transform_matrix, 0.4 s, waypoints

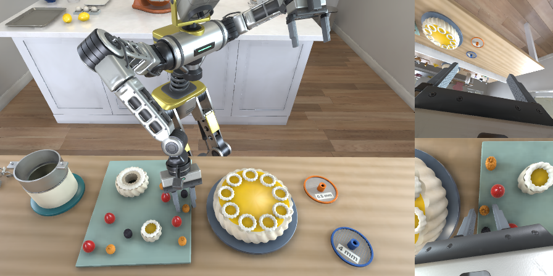R 462 -439 35, 33 -18 -93, -47 -88 0, 38. L 480 105 385, 56 -26 -79, 42 91 0, 110. Camera 768 -677 692, -49 52 -70, 72 69 1
right matrix: 0.818 -0.471 0.330 0.462 -0.437 -0.882 -0.175 -0.439 0.373 -0.001 -0.928 0.035; gripper: 0.038
left matrix: -0.712 0.420 0.562 0.480 0.331 0.907 -0.259 0.105 -0.619 0.002 -0.786 0.385; gripper: 0.110

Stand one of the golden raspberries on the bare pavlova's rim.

right gripper: 0.020
left matrix: -0.713 0.418 0.562 0.480 0.330 0.908 -0.257 0.105 -0.618 0.002 -0.786 0.385
